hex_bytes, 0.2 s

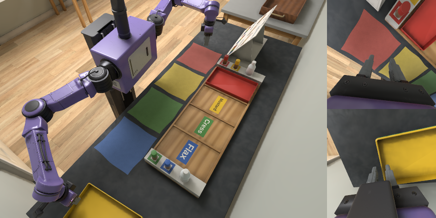R -400 881 146, 0 100 1, 88 0 -48, 24. L 257 809 1077, 0 100 0, -12 0 -99, 44. Base. Camera 1800, -2 83 56, 100 3 0

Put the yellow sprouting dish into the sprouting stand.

7F68058B07F77E1802C5C80080080080080080088B800800800
